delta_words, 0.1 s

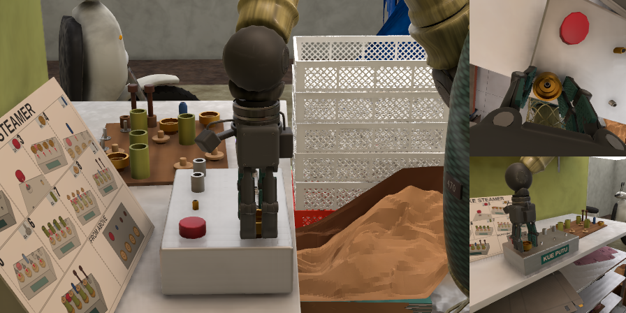R 24 474 1013, 0 100 1, -4 -1 100, 52. Camera 581, -1 35 94, 100 2 0

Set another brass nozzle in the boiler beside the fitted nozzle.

R right 1 up 5 tipaway 0
